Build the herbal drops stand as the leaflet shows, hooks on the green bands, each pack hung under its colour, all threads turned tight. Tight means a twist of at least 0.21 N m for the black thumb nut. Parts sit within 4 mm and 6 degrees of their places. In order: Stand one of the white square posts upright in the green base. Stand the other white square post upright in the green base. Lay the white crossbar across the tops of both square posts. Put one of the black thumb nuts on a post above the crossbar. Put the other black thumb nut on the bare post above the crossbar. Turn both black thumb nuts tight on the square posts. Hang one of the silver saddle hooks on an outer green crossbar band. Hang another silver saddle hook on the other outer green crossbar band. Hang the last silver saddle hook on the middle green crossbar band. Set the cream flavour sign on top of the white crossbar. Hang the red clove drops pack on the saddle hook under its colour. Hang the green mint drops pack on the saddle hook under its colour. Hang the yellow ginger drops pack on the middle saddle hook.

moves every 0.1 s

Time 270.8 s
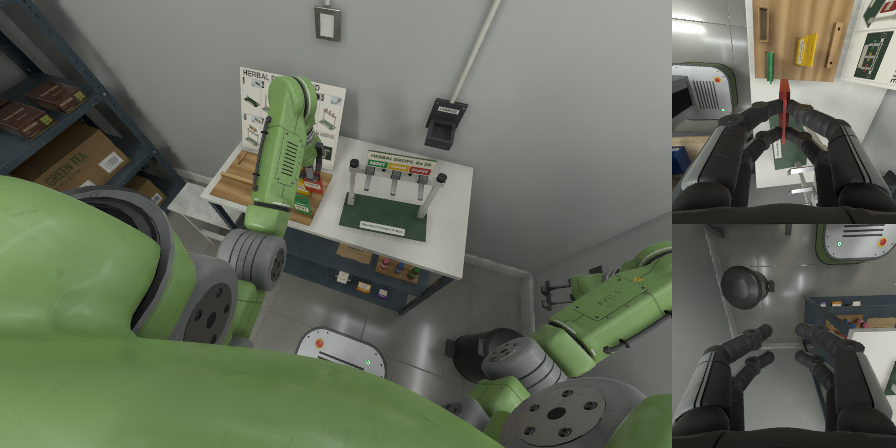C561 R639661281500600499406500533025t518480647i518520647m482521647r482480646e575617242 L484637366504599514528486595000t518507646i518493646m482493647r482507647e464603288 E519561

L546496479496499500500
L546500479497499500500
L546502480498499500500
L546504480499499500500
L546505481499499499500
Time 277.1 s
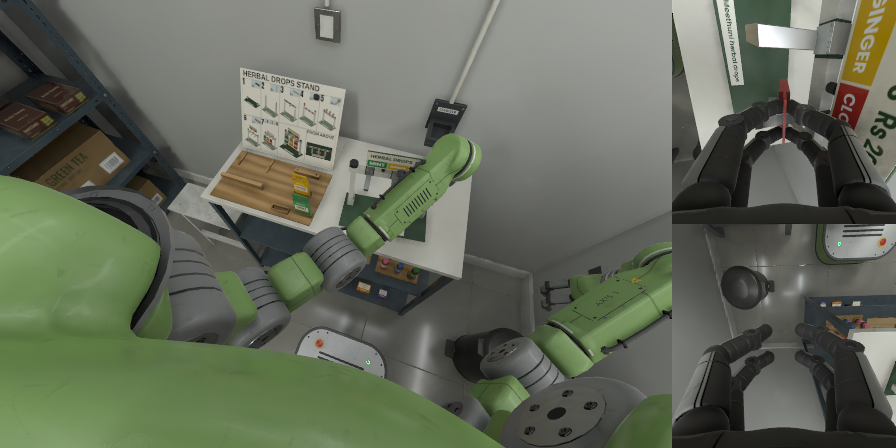C561 R639662281500600500406500533025t518480647i518520647m482521647r482480646e575618242 L563650359509593536520462591000t518507646i518493646m482493647r482507647e498612291 E519561

Lt500499500i500501500m500501500r500499500
Lt500501500i500499500m500499500r500501500
Lt500501500i500498500m500498500r500502500
Lt500502499i500498499m500498499r500502499
Lt500503499i500497499m500497499r500502499
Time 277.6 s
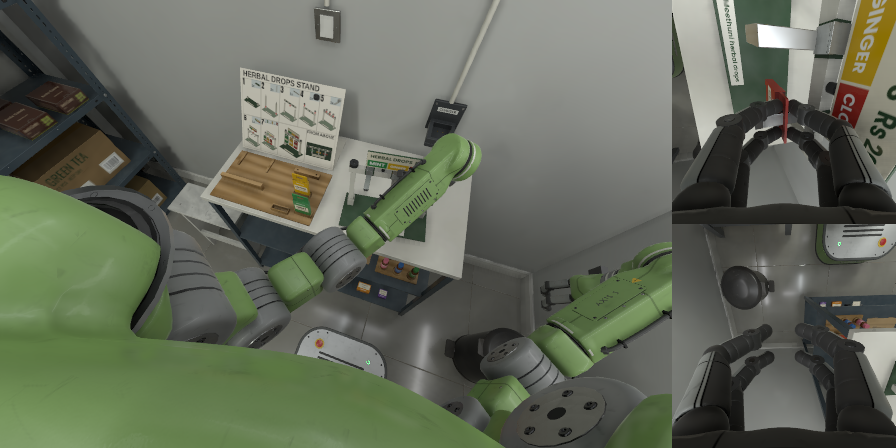C561 R639662281500600500406500533025t518480647i518520647m482521647r482480646e575618242 L563650359509593536520462591003t518510647i518491646m482490647r482510647e498612291 E519561

Lt500505500i500495500m500495500r500505500
hold
Lt500502500
hold
hold
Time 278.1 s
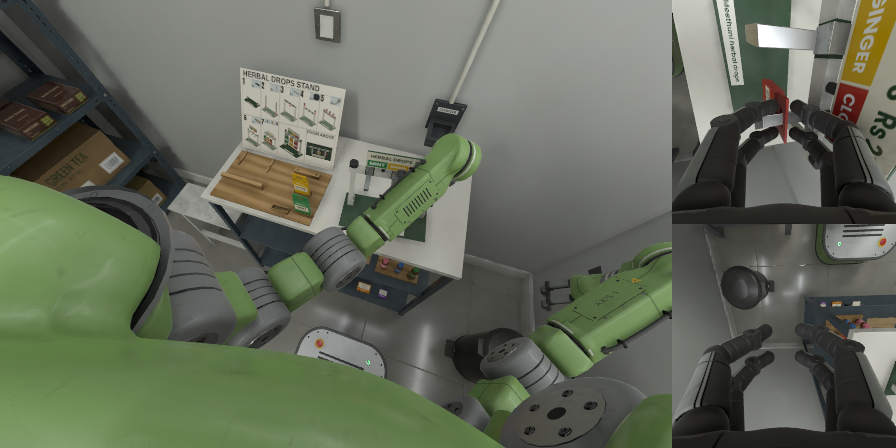C561 R639662281500600500406500533025t518480647i518520647m482521647r482480646e575618242 L563650359509593536520462591012t518514646i518486646m482486647r482514647e498612291 E519561

hold
L498498499
hold
L498495498
L498489495
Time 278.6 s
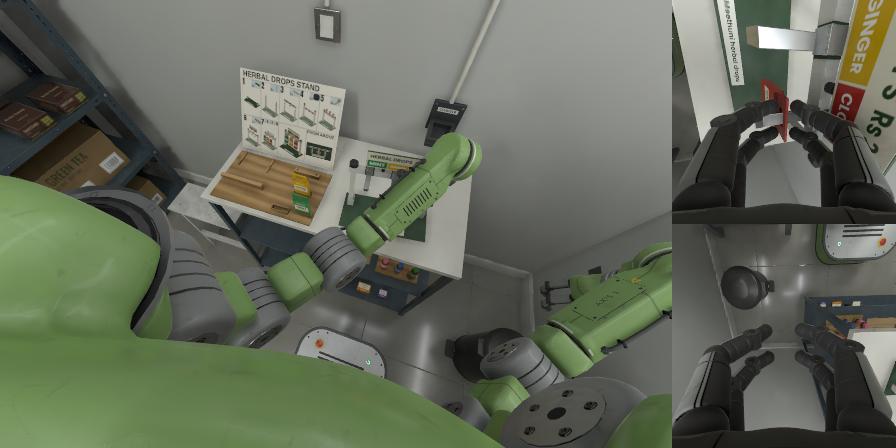C561 R639662281500600500406500533025t518480647i518520647m482521647r482480646e575618242 L563649359509593536520462591012t518514646i518486646m482486647r482514647e498612291 E519561

L494483493
L486480493499500500500
L473484497498501501500
L459492502496501502500
L449499506494501502500
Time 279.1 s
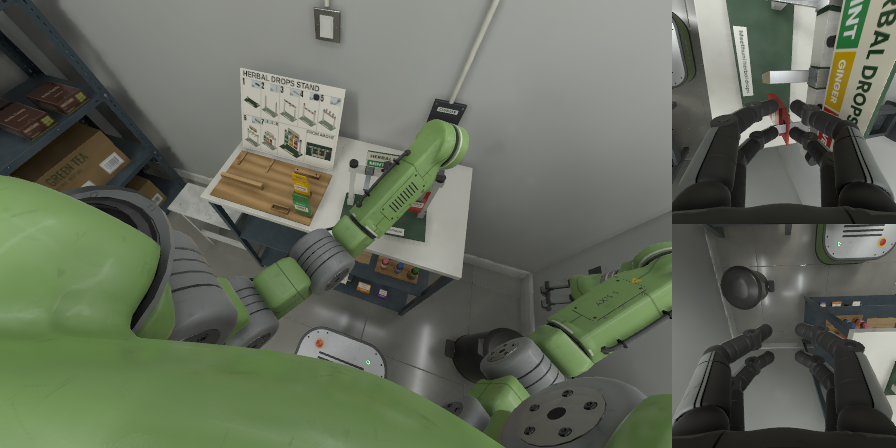C561 R639662281500600500406500533025t518480647i518520647m482521647r482480646e575618243 L550642358508594533521466592012t518514646i518486646m482486647r482514647e492612290 E519561

L446501508494502502500
L445502508494502502500
L445502508494502502500
L445501508494502502500
L445501508494502503500
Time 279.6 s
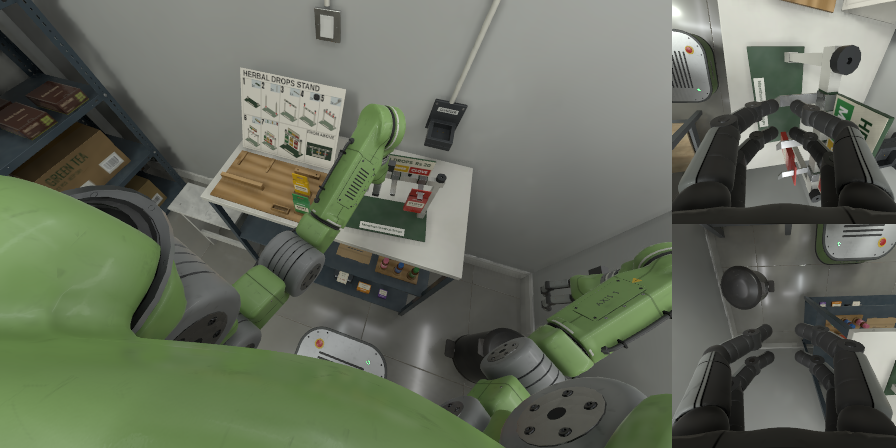C561 R639662281500600500406500533025t518480647i518520647m482521647r482480646e575618242 L523643362507597523526476594012t518514646i518486646m482486647r482515647e479613290 E519561

L445502507494502503500
L446504507493501503500
L446507508493501502500
L447510508494502502500
L448514507494502502500
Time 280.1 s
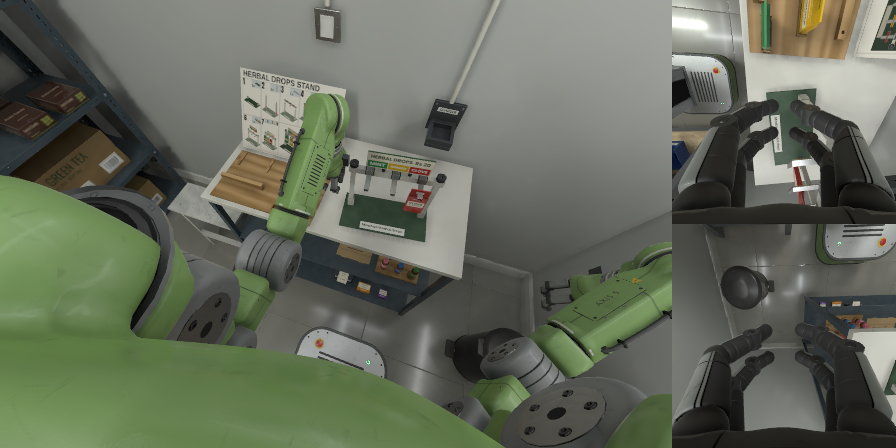C561 R639662281500600500406500533025t518480647i518520647m482521647r482480646e575618242 L495647366504599511530488595012t518514646i518486646m482486647r482515647e469611290 E519561

L450517506494502503500
L452520506495502503500
L455523506495502502500
L463521505496501502500
L473517503497501502500
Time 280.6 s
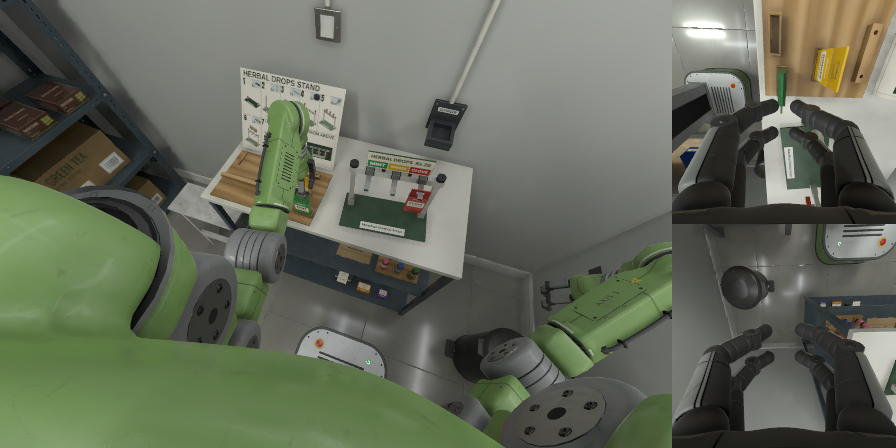C561 R639662281500600500406500533025t518480647i518520647m482521647r482480646e575618242 L473658369501600501533498594012t518514646i518486646m482486647r482515647e462612293 E519561

L484510501498500501500
L493504500
hold
hold
hold
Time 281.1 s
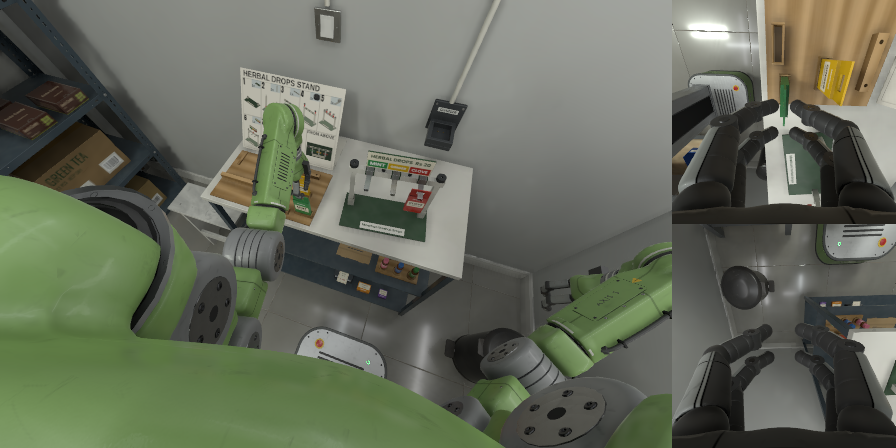C561 R639662281500600500406500533025t518480647i518520647m482521647r482480646e575618242 L470660369500600500533500595012t518514646i518486646m482486647r482515647e461612294 E519561

hold
hold
L500500499
hold
L500499499
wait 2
L499508499500501500500
L499515500
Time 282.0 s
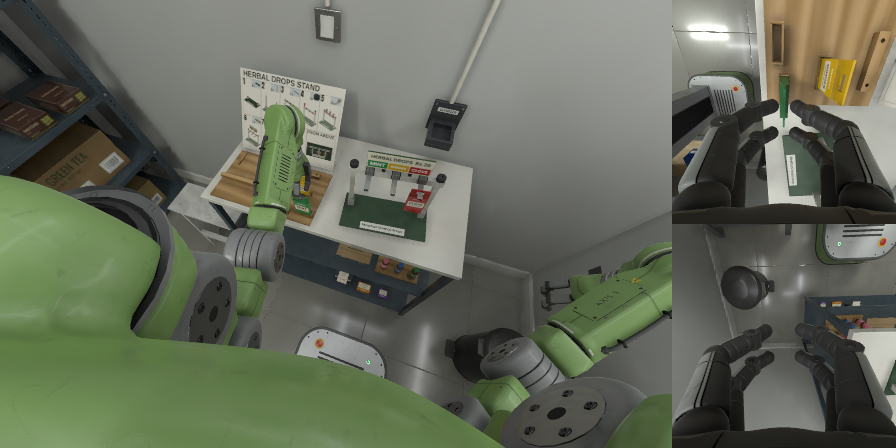C561 R639662281500600500406500533025t518480647i518520647m482521647r482480646e575618242 L470662369500600500533500594012t518514646i518486646m482486647r482515647e461613294 E519561

L499518500
L499516500
L499514499
L500511499
L500506499
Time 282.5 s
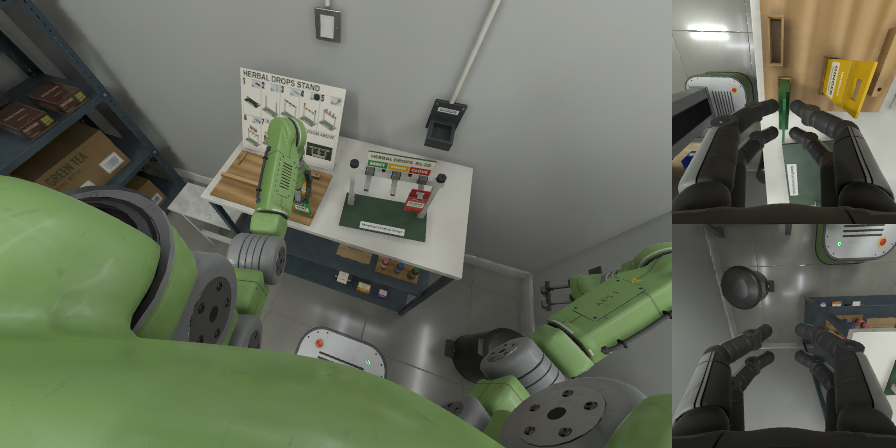C561 R639662281500600500406500533025t518480647i518520647m482521647r482480646e575618242 L470669369500600500533500594012t518514646i518486646m482486647r482515647e461617293 E519561

hold
hold
Lt500498501i500503500m500503500r500496500
Lt500496501i500505500m500505500r500494500
Lt500496500m500506500
Lt500494500i500505500m500506500r500494500
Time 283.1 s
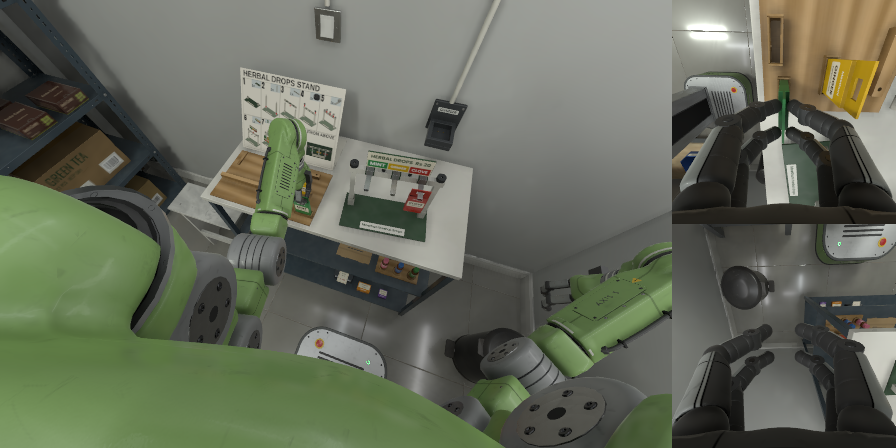C561 R639662281500600500406500533025t518480647i518520647m482521647r482480646e575618242 L470670369500600500533500594004t518510647i518490647m482490647r482509647e461617293 E519561

Lt500494500i500505500m500506500r500494500
Lt500495500i500505500
Lt500498498i500504498m500505497r500495497
Lt500495496i500509495m500511494r500490494
L499500499t500491495i500514493m500515492r500485492
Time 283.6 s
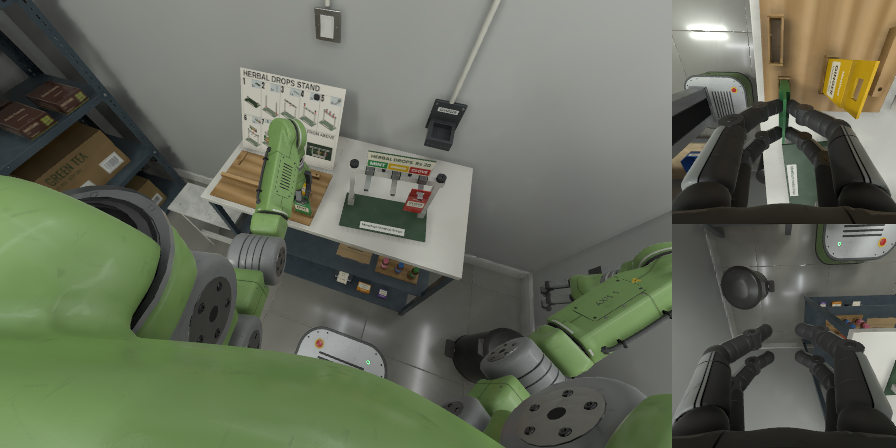C561 R639662281500600500406500533025t518480647i518520647m482521647r482480646e575618242 L470670369500600500534500594000t518508646i518493646m482493647r482507647e461617293 E519561

Li500512494m500514493r500486493
hold
Lt500492496
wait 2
L499491499
L500483499
L503476498
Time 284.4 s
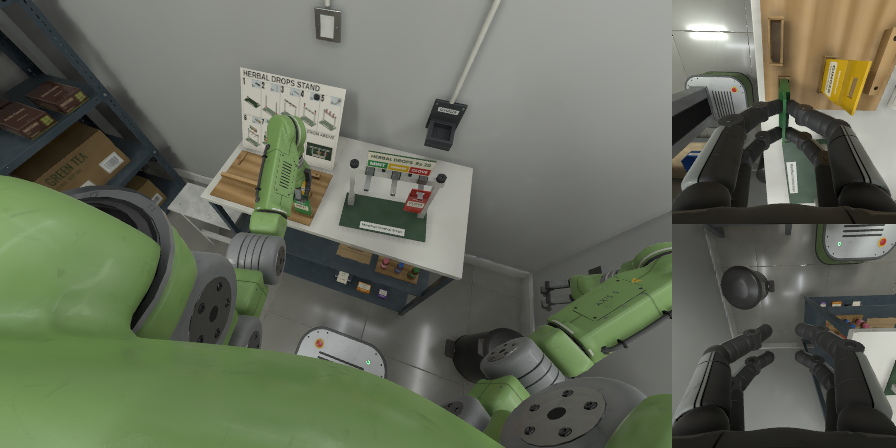C561 R639662281500600500406500533025t518480647i518520647m482521647r482480646e575618242 L470666369500600500533500594000t518507646i518493646m482493646r482507647e461616293 E519561

L508474495
L520477490500499500500
L532482484500498500500
L540484481500497500500
L542486480499497500500
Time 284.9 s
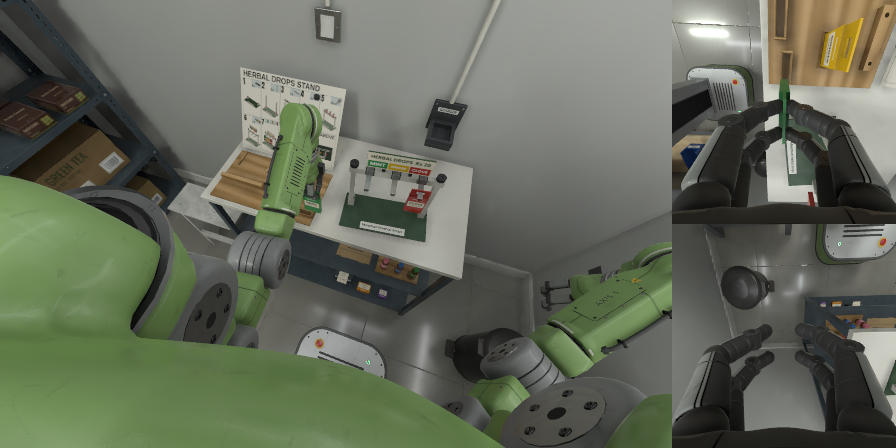C561 R639662281500600500406500533025t518480647i518520647m482521647r482480646e575618242 L483655364500600501531499595000t518507646i518493646m482493646r482507647e465612291 E519561

L542487480499497500500
L541487481499497500500
L541486481500497499500
L541486481500497499500
L541486481500497499500
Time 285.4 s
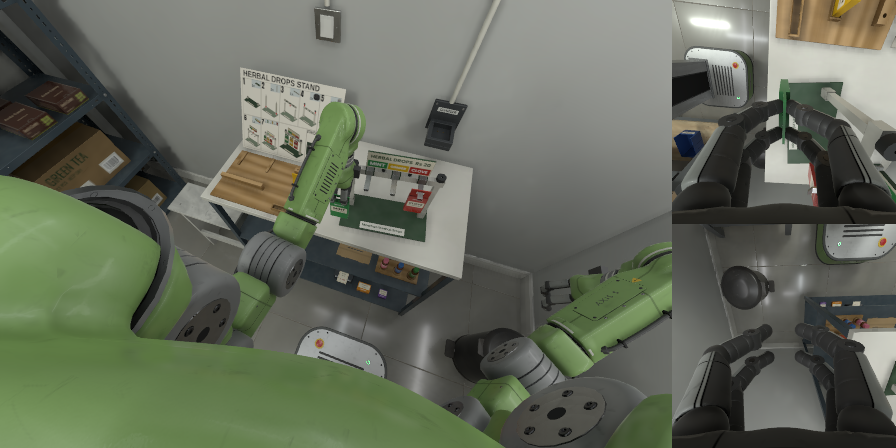C561 R639662281500600500406500533025t518480647i518520647m482521647r482480646e575618242 L505649354500600500526500597000t518507646i518493646m482493646r482507647e471609288 E519561

L540488485500497500500
L533495498e516492511
L524502511499499499500e515493516
L514505518
L506506518
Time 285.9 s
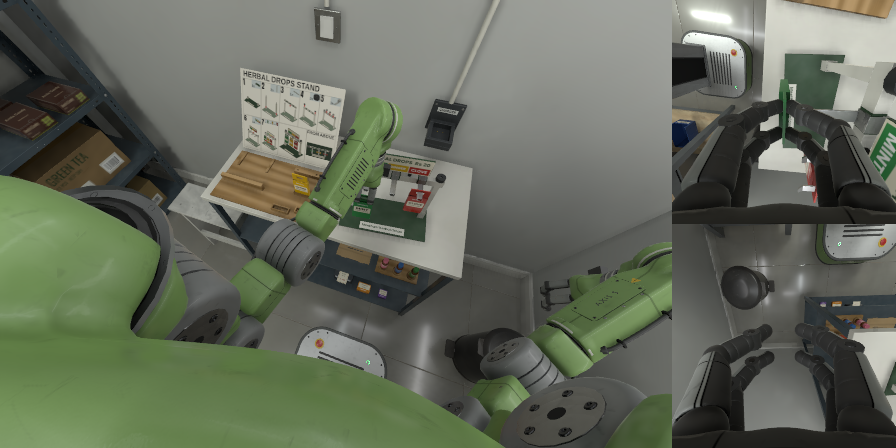C561 R639662281500600500406500533025t518480647i518520647m482521647r482480646e575618243 L521647354499600499523501597000t518507646i518493646m482493646r482507647e479606294 E519561

L501503511
hold
hold
hold
hold
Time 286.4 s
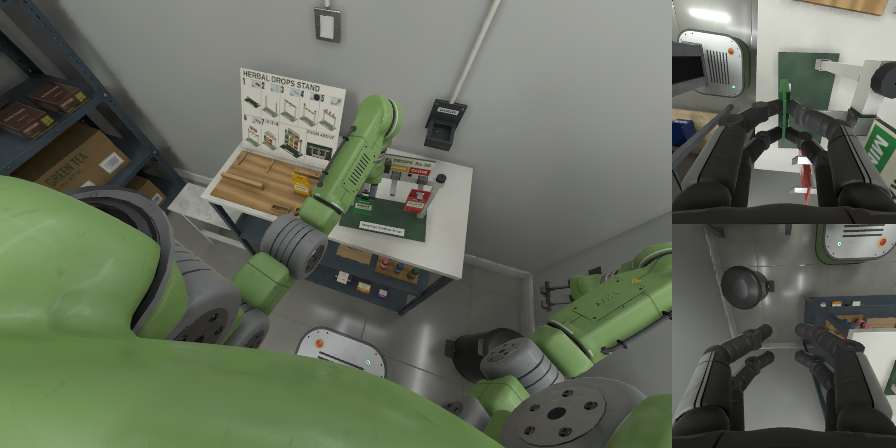C561 R639662281500600500406500533025t518480647i518520647m482521647r482480646e575618242 L522648357500600500523500597000t518507646i518493646m482493646r482507647e480606295 E519561

hold
L498500501
hold
hold
L498499499
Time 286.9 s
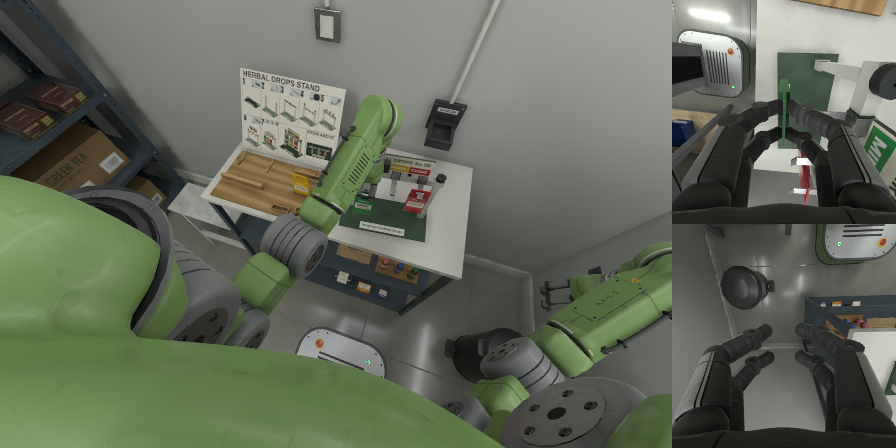C561 R639662281500600500406500533025t518480647i518520647m482521647r482480646e575618242 L522648357500600500523500597000t518507646i518493646m482493646r482507647e480606295 E519561

hold
hold
L500500503
L501500507501499500500
L501500509
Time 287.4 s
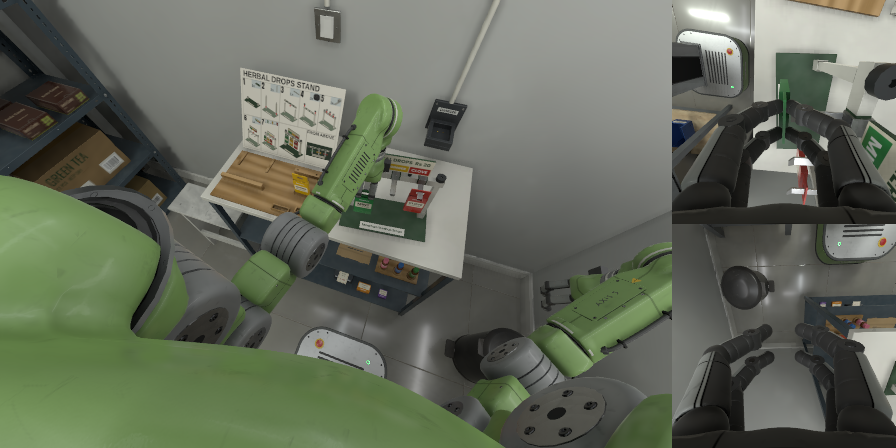C561 R639662281500600500406500533025t518480647i518520647m482521647r482480646e575618242 L522648359500600500522500598000t518507646i518493646m482493646r482507647e481606297 E519561

L501500508502500500500
L500500506503500500500
L500500505504500499500
L500501504504500499500
L499501504505500499500
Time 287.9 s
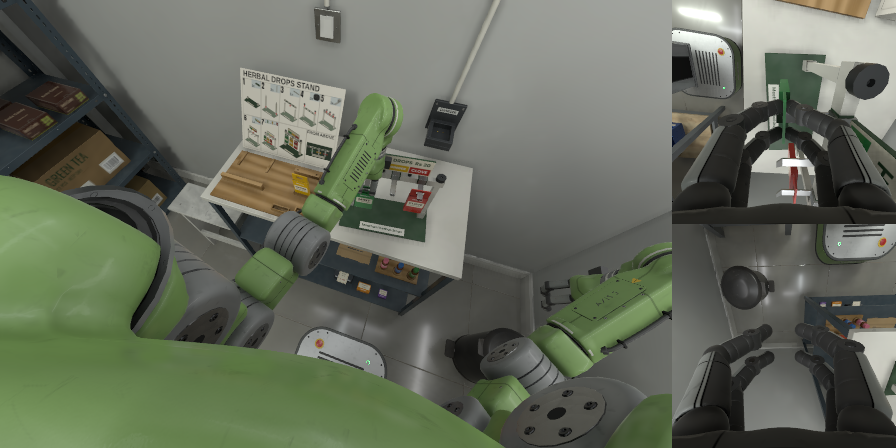C561 R639662281500600500406500533025t518480647i518520647m482521647r482480646e575618242 L523649363500600505522495597000t518507646i518493646m482493646r482507647e481608298 E519561

L499500504506500498500
L499500503507500498500
L499501502507500498500
L500500502507500498500
L500500502507500498500
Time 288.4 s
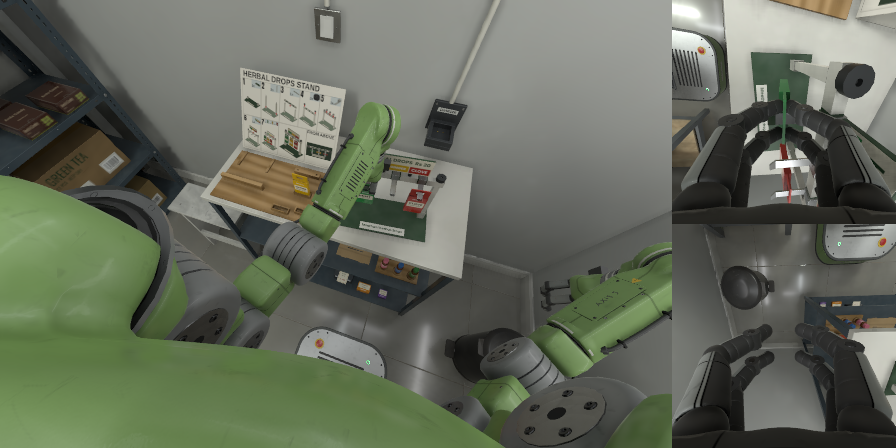C561 R639662281500600500406500533025t518480647i518520647m482521647r482480646e575618242 L523649365504599517522483596000t518507646i518493646m482493646r482507647e480613294 E519561

L499500502508500499500
L499500502508500499500
L499500502507500498500
L499500502507500498500
L499500502507500498500
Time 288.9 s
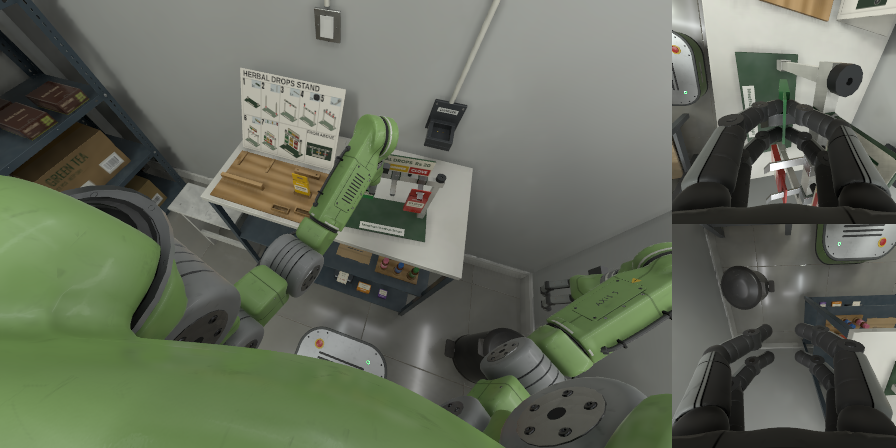C561 R639662281500600500406500533025t518480647i518520647m482521647r482480646e575618242 L523650367506595530521470593000t518507646i518493646m482493646r482507647e478618290 E519561

L500501501507500498500
L500501501506500498500
hold
L499500500
L499500500501500500500
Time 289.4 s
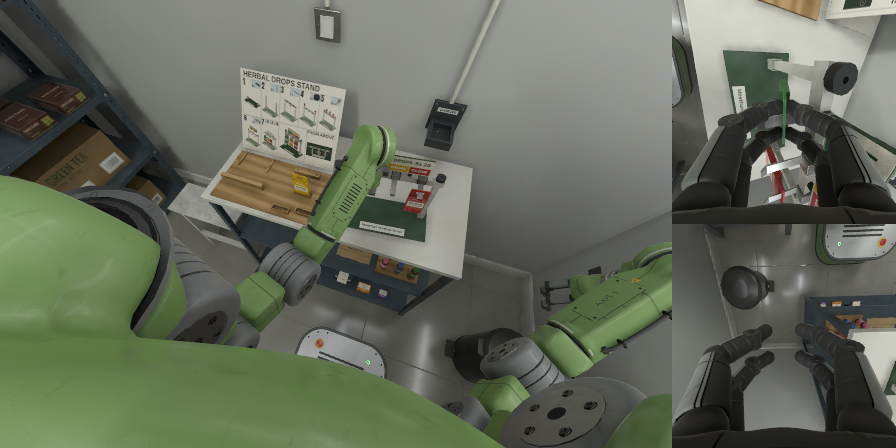C561 R639662281500600500406500533025t518480647i518520647m482521647r482480646e575618243 L524650368508593537520462590000t518507646i518493646m482493646r482507647e476621287 E519561

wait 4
L498499499
hold
hold
Li500513494m500513494
hold
hold
Lt500496498i500506497m500507497r500493497
Lt500499500i500500501m500501500r500499500
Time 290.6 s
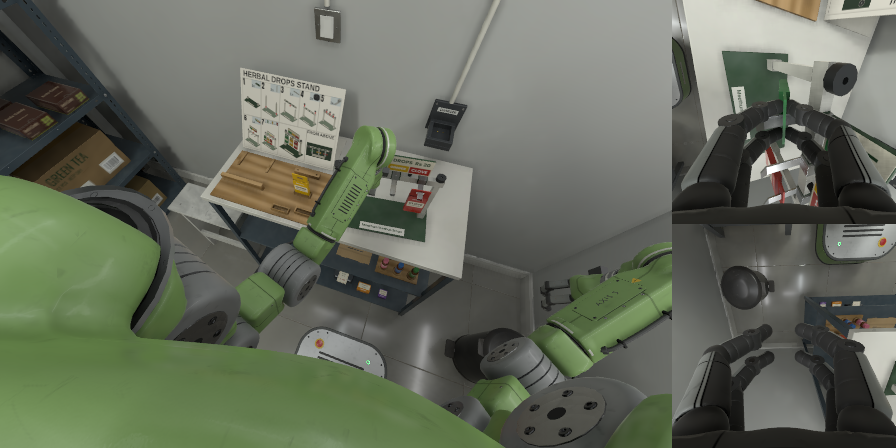C561 R639662281500600500406500533025t518480647i518520647m482521647r482480646e575618242 L524650368508592538520462590000t518507646i518493646m482493646r482507647e476621287 E519561

L499499498t500501500i500499500m500499500r500501500
Lt500502500i500498500m500498500r500502500
Lt500502499i500498499m500498499r500502499
Lt500503499i500497499m500497499r500502499
Lt500504500i500496500m500495500r500505500
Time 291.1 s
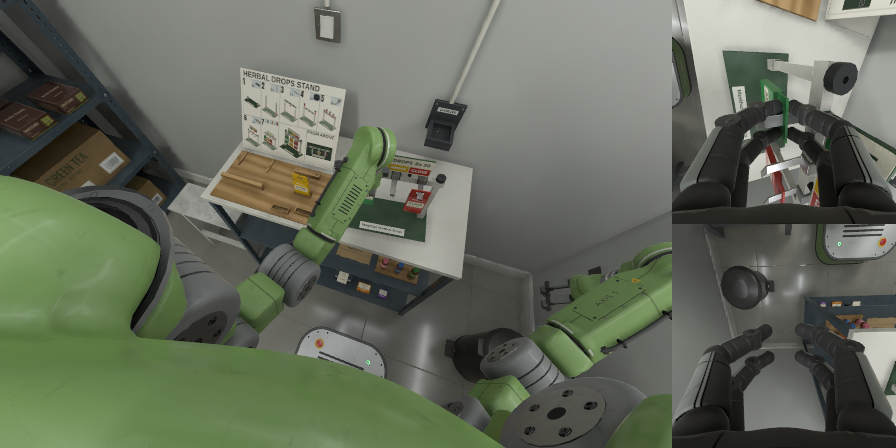C561 R639662281500600500406500533025t518480647i518520647m482521647r482480646e575618242 L524650368508592538520462590004t518511646i518490646m482490646r482510646e476621286 E519561

hold
Li500497501
hold
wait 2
L498499499
L498498499
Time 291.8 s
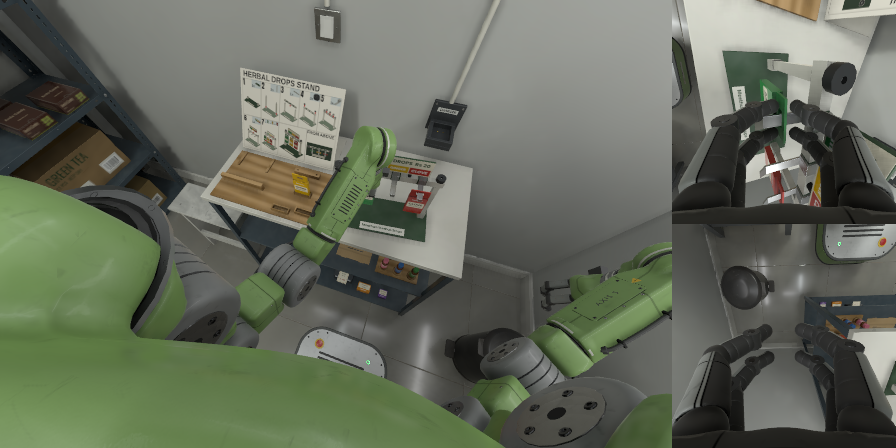C561 R639662281500600500406500533025t518480647i518520647m482521647r482480646e575618242 L524650368508592538520462590011t518514646i518486647m482486647r482514647e476621286 E519561

L498494498
L498488495
L493482494503500499500
L486478496507500498500
L473482503515500495500
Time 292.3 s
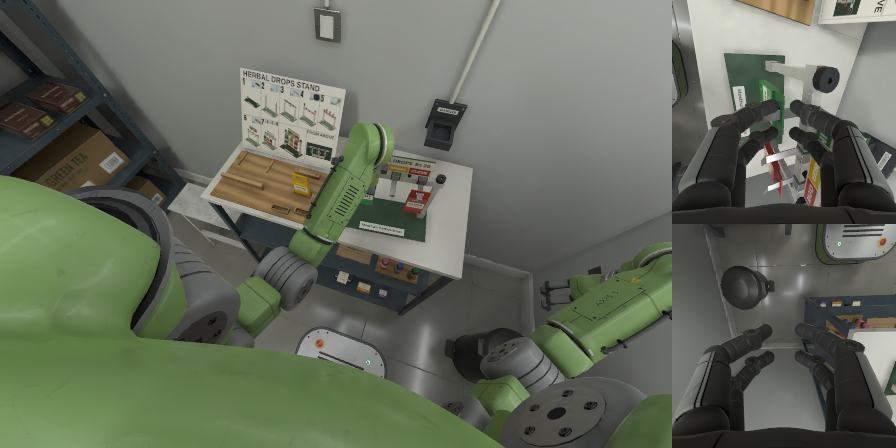C561 R639662281500600500406500533025t518480647i518520647m482521647r482480646e575618242 L521643366510590542520457588011t518514646i518486647m482486647r482514647e474620284 E519561

L458489513524500492500
L449495519521501493500
L447497522507502498500
L448501526493503503500
L450507528484503506500
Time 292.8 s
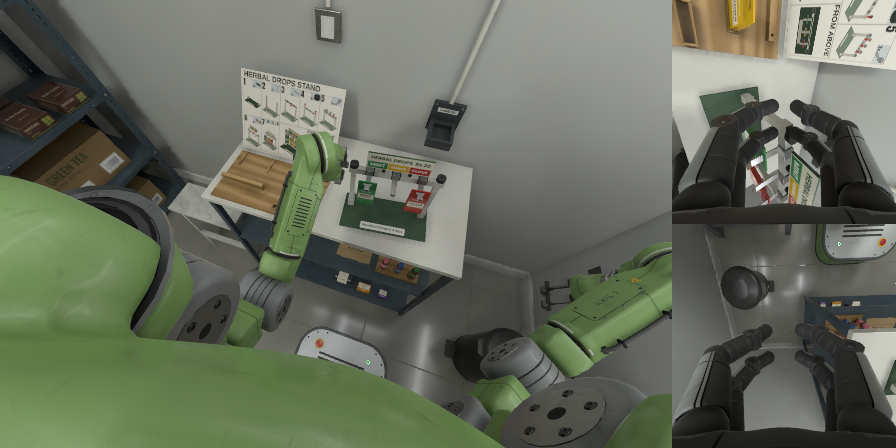C561 R640662281500600500406500533025t518480647i518520647m482521647r482480646e576618243 L498640377517580558519440578011t518514646i518486647m482486647r482515647e464627278 E519561

L452513527479504508500
L454520524475504509500
L457526521474503509500
L461531518474503509500
L468530514478503508500
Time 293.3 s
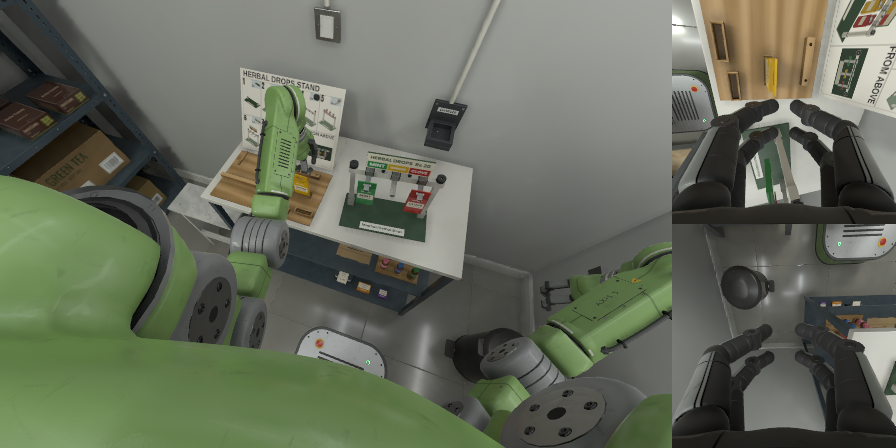C561 R639662281500600500406500533025t518480647i518520647m482521647r482480646e575618242 L474653388506598517531482593011t518514646i518486647m482486647r482515647e462612304 E519561

L477523510484502506500
L487515505490501504500
hold
hold
L500499498501500501500
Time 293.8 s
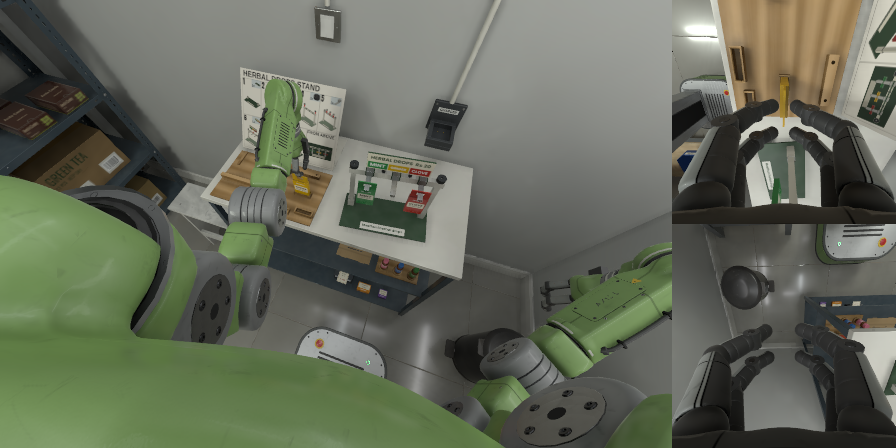C561 R639662280500600500406500533025t518480647i518520647m482521647r482480646e575618242 L468660391500600500533500594011t518514646i518486647m482486647r482515647e461606314 E519561

hold
hold
hold
hold
L500499499
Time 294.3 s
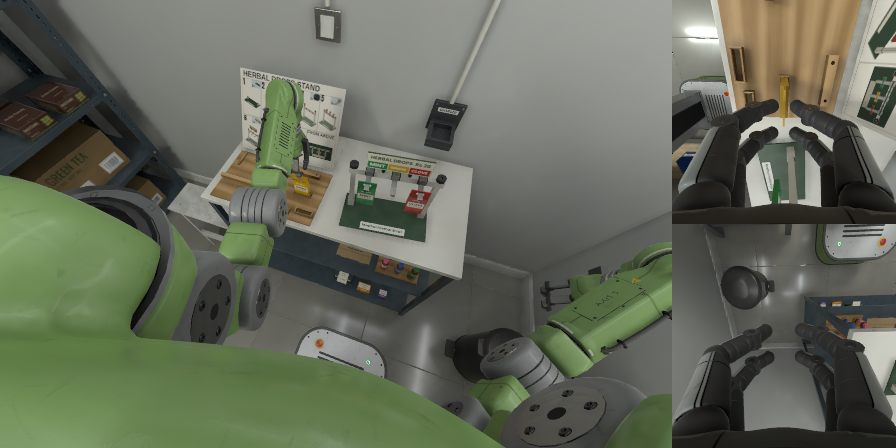C561 R639662281500600500406500533025t518480647i518520647m482521647r482480646e575618242 L468660391500600500533500594011t518514646i518486647m482486647r482515647e461607314 E519561

hold
hold
hold
hold
L500507499
L500515499499500499500
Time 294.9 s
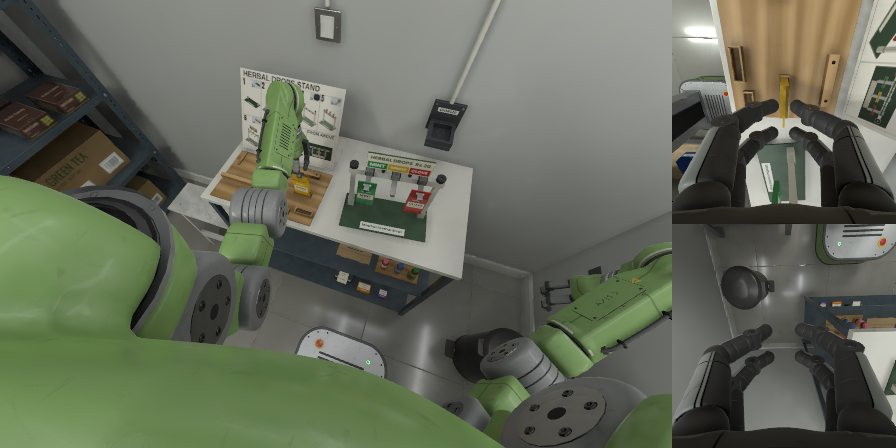C561 R639662281500600500406500533025t518480647i518520647m482521647r482480646e575618242 L468661391500600500533500594011t518514646i518486647m482486647r482515647e461607314 E519561

L500518499
L500516500500500500500
L500514499
L500511499
L499506498
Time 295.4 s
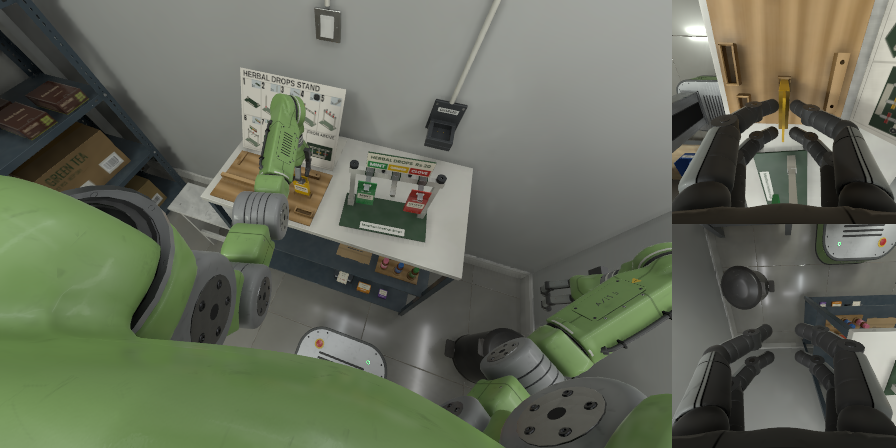C561 R639662281500600500406500533025t518480647i518520647m482521647r482480646e575618242 L468669391500600499533501594011t518514646i518486647m482486647r482515647e462610314 E519561

L499502499
hold
Lt500498500i500503500m500503500r500496500
Lt500496500i500505500m500505500r500494500
Lt500496500i500505500
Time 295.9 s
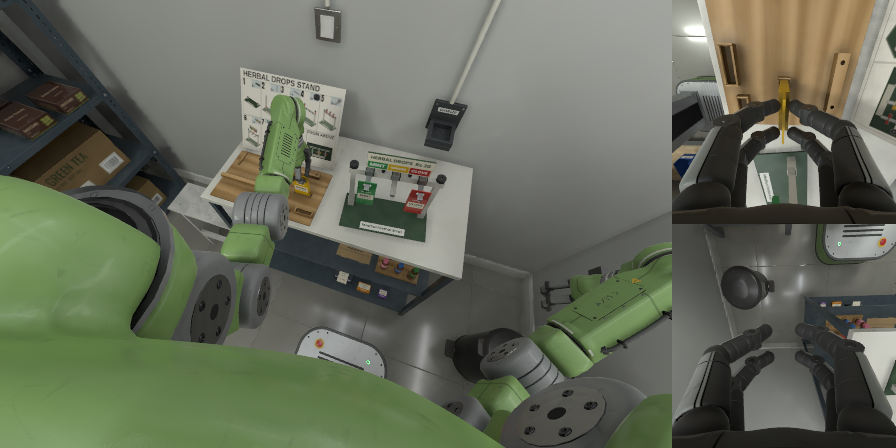C561 R639662281500600500406500533025t518480647i518520647m482521647r482480646e575618242 L468670391500600500533500594008t518512646i518488647m482488647r482512647e462611314 E519561

Lt500496500i500506500m500505500r500494499
Lt500496500i500506500m500505500r500494499
Lt500496500m500505500
Lt500499499i500504498m500503498
Lt500496497i500508495m500508496r500492496
Lt500492496i500513493m500513493r500487493
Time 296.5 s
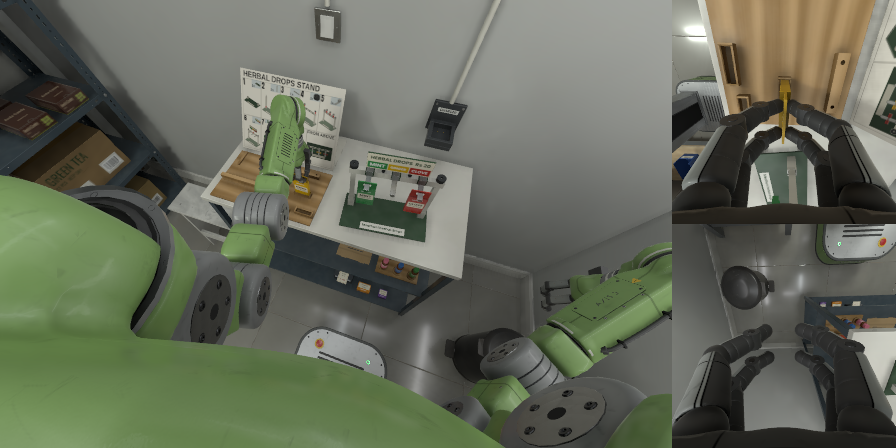C561 R639662281500600500406500533025t518480647i518520647m482521647r482480646e575618242 L468670391500600500533500594000t518509647i518493647m482492647r482508647e461611314 E519561

Lt500491496r500486493
hold
Lr500488494
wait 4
L499499498
hold
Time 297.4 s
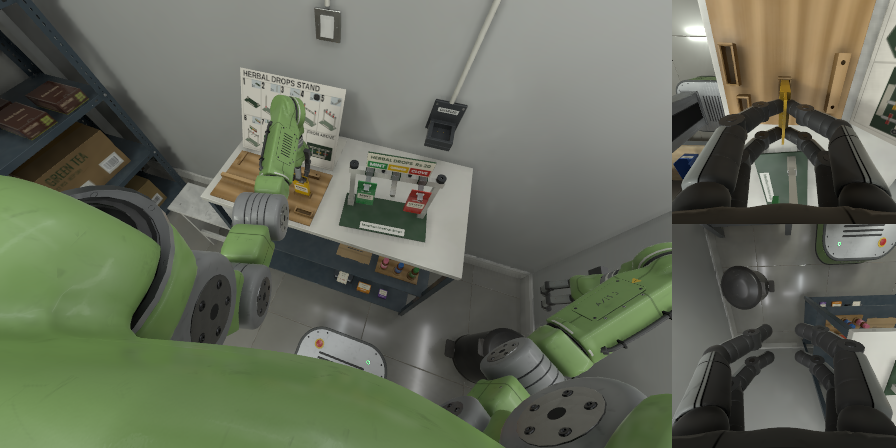C561 R639662281500600500406500533025t518480647i518520647m482521647r482480646e575618242 L468670391500600500533500594000t518508646i518493646m482492646r482507646e461611314 E519561

hold
hold
L500490499
L500481499
L500474495
L502473488501500499500
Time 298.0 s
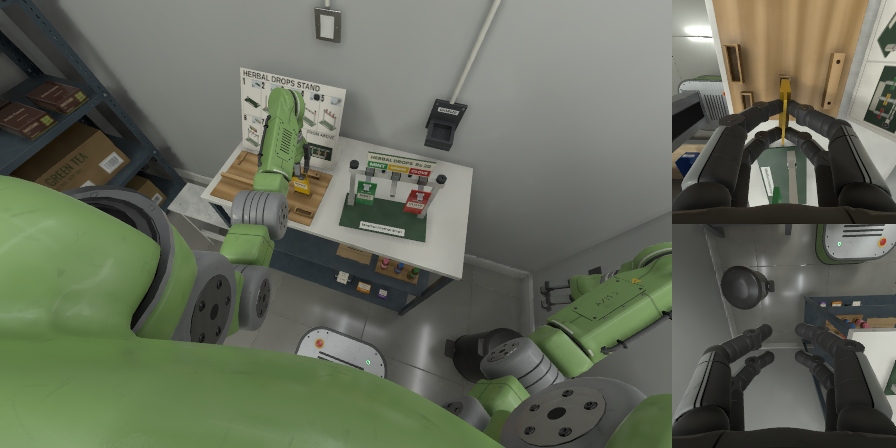C561 R639662281500600500406500533025t518480647i518520647m482521647r482480646e575618242 L468663390500600500533500594000t518508646i518493646m482492646r482507646e461609313 E519561

L506475474502499499500
L511480461502498499500
L518484455502498499500
L525485457501498500500
L532488462500498500500e508498472
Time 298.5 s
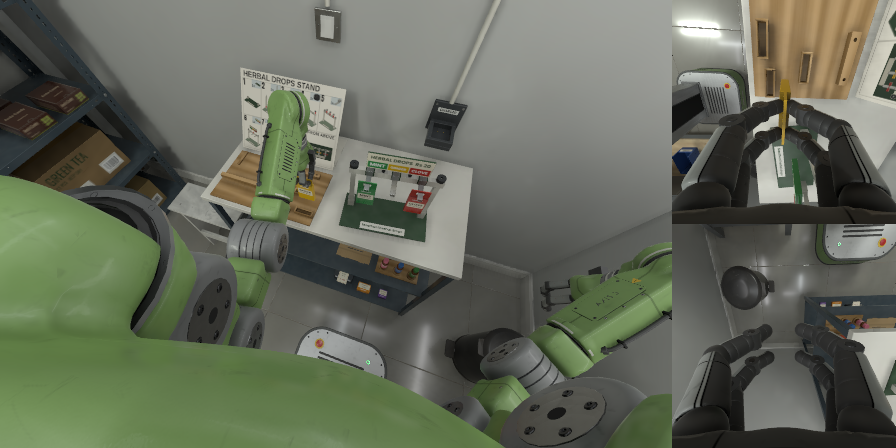C561 R639662281500600500406500533025t518480647i518520647m482521647r482480646e575618243 L476653373501600505530495595000t518508646i518493646m482492646r482507646e463611297 E519561

L537490468499498500500
L541492472499498500500
L544493475
L545493477498498500500
L545493479
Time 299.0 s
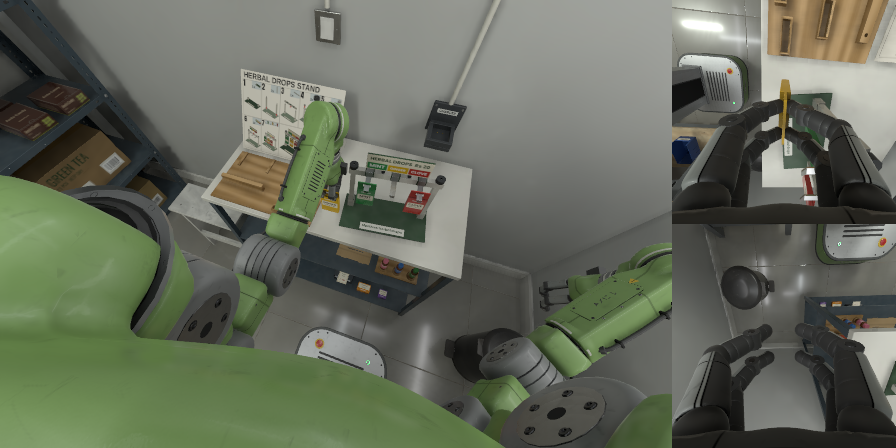C561 R639663281500600500406500533025t518480647i518520647m482521647r482480646e575619242 L498650358501600504527496596000t518508646i518493646m482492646r482507646e469611288 E519561

L546494480498498499500
L546494482
L546495482498499500500
L546494483498498500500
L547494483
